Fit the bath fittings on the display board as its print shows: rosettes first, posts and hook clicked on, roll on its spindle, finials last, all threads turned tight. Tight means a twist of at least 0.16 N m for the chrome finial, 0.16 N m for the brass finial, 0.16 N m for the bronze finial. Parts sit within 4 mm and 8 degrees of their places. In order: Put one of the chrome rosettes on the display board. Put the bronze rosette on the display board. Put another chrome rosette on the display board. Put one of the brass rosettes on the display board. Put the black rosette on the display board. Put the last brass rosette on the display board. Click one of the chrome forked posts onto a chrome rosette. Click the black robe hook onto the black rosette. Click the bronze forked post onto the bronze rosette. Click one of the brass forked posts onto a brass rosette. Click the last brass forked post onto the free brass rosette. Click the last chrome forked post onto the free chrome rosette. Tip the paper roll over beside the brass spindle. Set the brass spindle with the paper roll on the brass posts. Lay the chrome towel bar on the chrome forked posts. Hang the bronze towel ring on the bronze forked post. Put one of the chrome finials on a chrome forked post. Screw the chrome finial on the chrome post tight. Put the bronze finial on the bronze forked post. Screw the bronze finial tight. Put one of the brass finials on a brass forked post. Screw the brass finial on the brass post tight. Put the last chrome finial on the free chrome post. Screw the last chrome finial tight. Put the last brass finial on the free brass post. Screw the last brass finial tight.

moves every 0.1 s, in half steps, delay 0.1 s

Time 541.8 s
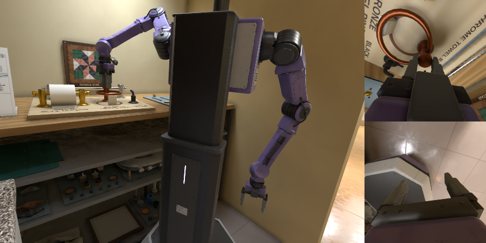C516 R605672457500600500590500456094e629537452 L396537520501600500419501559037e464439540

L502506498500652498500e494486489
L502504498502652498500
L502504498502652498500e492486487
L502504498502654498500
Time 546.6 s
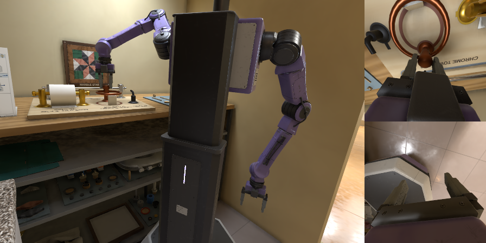C516 R605672457500600500590500456094e629537452 L396537520501600499408501461041e465441542

L500502500498348500500
L500502500498356500500
L500502500498394502500e503506505
L500502500500446502460
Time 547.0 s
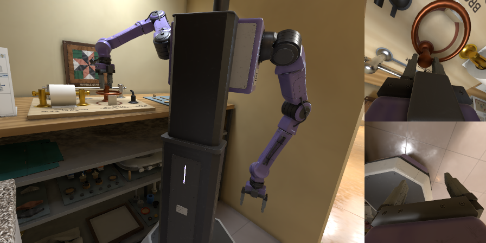C516 R605672457500600500590500456094e629537452 L396537520502600500455500411041e465442542

L500502500500522500500
L500502498502584500500e500498498
L500502498502626500500
L500502498502644500500
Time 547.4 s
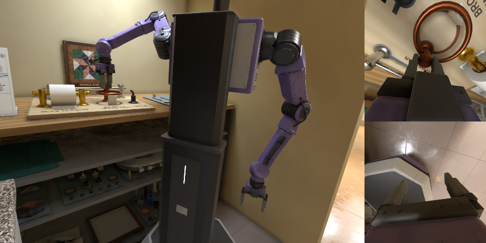C516 R605672457500600500590500456094e629537452 L396537520501600500438500421037e465442542

L500502500502650498500e497492493
L500502500502650498500
L500502500502652498500e497492493
L500502500502652498500
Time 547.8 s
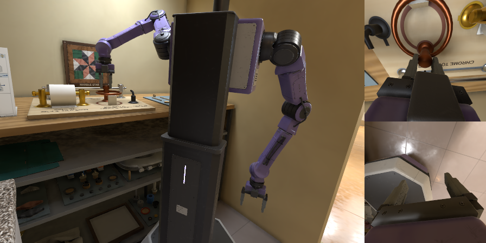C516 R605672457500600500590500456094e629537452 L396537520500600499400500491037e465441541

L502502500502652498500e495488491
L502502500502652498500
L502500500502652498500e493488491
L502500498502652498500
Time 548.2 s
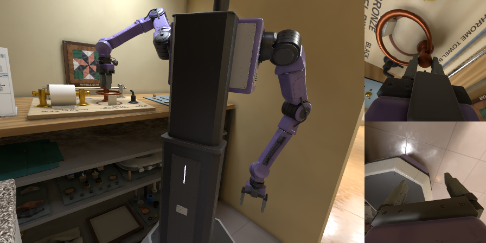C516 R605672458500600500590500456094e629537452 L396537520500600500426500568037e464439540

L502500498500652498500
L502500498500652498500e494486487
L502500498500650498500
L502500498502650498500e494486485
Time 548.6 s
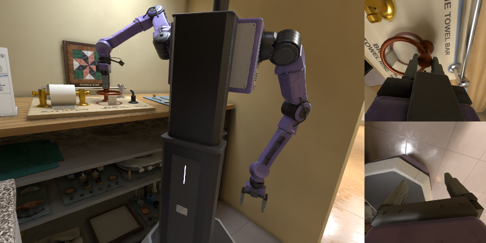C516 R605672457500600500590500456094e629537452 L395537520501600500490500599037e463437538

L502500498502652498500
L502500498502652498500
L502500498502652498500e491478480
L502500498502652498500
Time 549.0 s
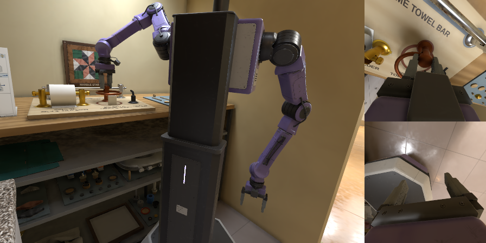C516 R605672458500600500590500456094e629537452 L396537521501600499574500568037e462434535

L502500498502652498500
L502500498502652498500e488476472
L502500498502652498500
L502500498502652498500e487476468
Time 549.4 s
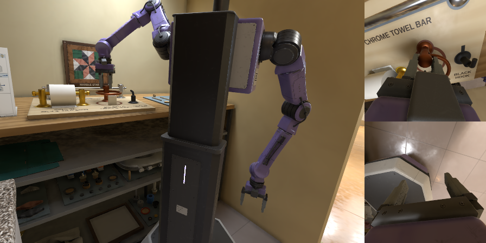C516 R605672457500600500590500456094e629537452 L396537521501600499600499502037e460431532

L502500498502652498500
L500500498502652498500e481474461
L500500498502650498500
L500500498502644498500
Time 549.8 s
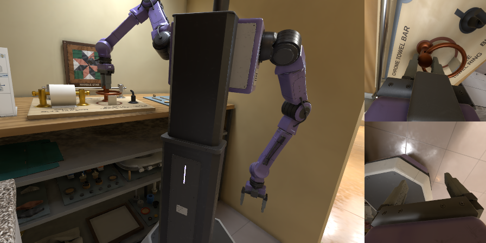C516 R605672458500600500590500456094e629537452 L396538521501600500561499421037e457426525

L500500498502606498500e487482468
L500500498500554498510
L500500498500482500503
L500500500498424500500
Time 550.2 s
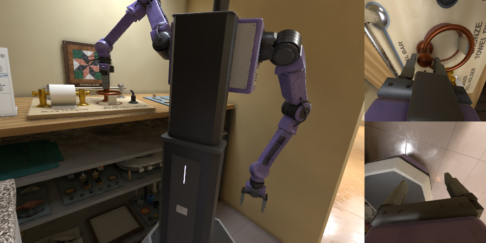C516 R605672457500600500590500456094e629537452 L396537520501600499524499403047e455424521

L502502500498386500500
L500502500498370500500e521522539
L500502500498364500500
L500502500498362502500
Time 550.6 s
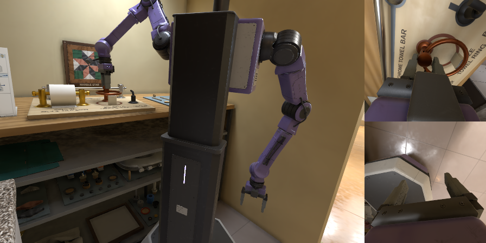C516 R605672457500600500590500456094e629537452 L396537520501600500578499437040e458427527

L500502500498362500500e517524535
L500502500498362502500
L500502500498362500500
L500502500498370500500e512520526
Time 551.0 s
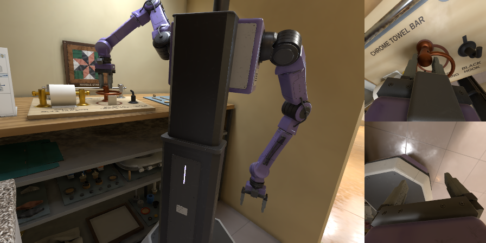C516 R605672457500600500590500456094e629537452 L396537520501600499600499499040e460430531

L500502500500404500500
L500502500500452500460
L500502500502522500500
L500502500502580500500e496488487
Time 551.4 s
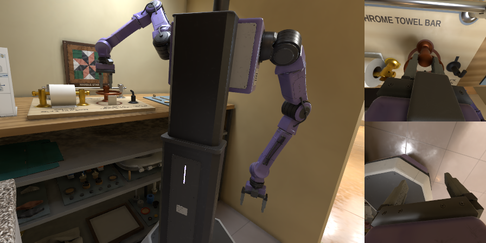C516 R605672457500600500590500456094e629537452 L396537520501600500590499543037e461432534

L500502500502620500500
L500502500502638500500
L502502500502644500500e488476470
L502502500502644498500
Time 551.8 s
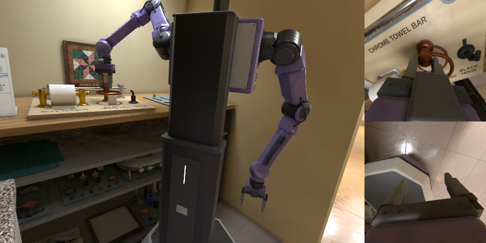C516 R605672457500600500590500456094e629537452 L396537520501600499597499476037e459429530

L502502500502644498500
L502502498502638498500e483476463
L502502498502602498500
hold
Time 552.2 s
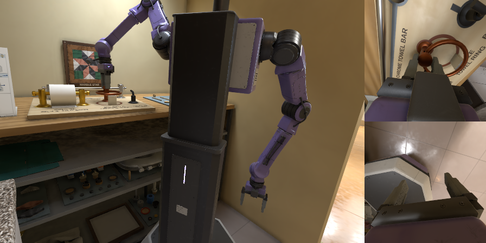C516 R605672457500600500590500456094e629537452 L396537520501600499556499417037e457426525

hold
hold
L502502498500502500500
hold
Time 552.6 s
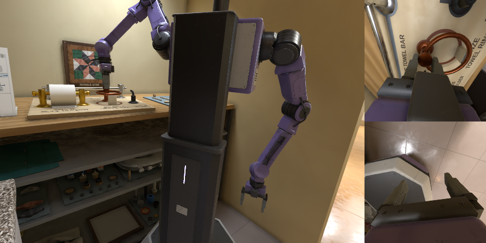C516 R605672457500600500590500456094e629537452 L396537520501600499547499412037e456426524

hold
L502502498500464500510
L502502498500426500503
L502502500500396500500e516518529
L500502500498384500500
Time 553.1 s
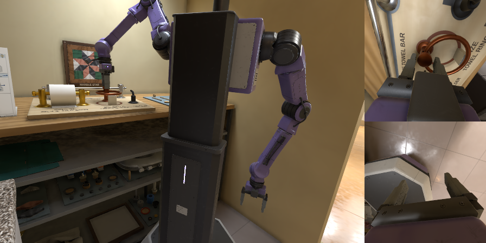C516 R605672457500600500590500456094e629537452 L396537520501600499559499419040e457426525

L500502500498380500500
L500502500498386500500
L500502500500416500500
L500502500500458500460
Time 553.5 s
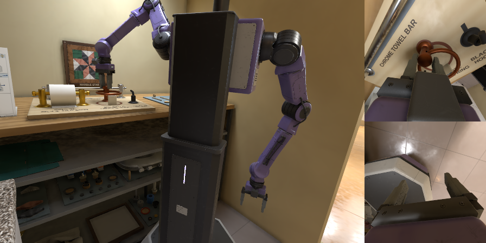C516 R605672457500600500590500456094e629537452 L396537520501600500597499477040e459430530

L500502500500510500500e504500503
L502502498500552500500e499494494
L502502498500578500500
L502502498500590500500
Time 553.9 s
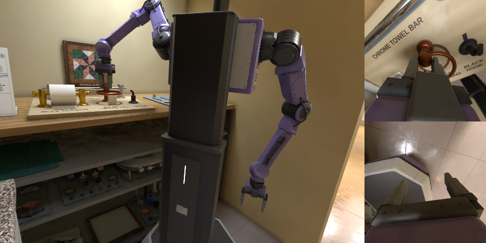C516 R605672458500600500590500456094e629537452 L396537520501600500596499474037e459429530

L502502498502594500500e491484478
L502502498502594500500
L502502498502594500500
L502502498502592500500
